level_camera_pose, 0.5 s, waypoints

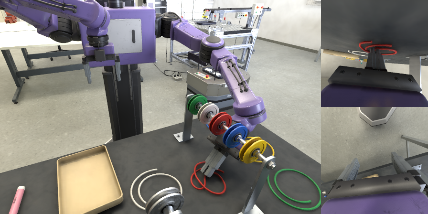R -207 276 650, 0 100 0, 97 0 25, 94. L 135 423 350, -58 66 -47, 63 0 -78, 3. Camera 1242, 0 52 85, 100 -1 0
R448569413500600500597500525094 L534606338442566453563500422003

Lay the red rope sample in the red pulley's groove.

L539600342442566453563500422000
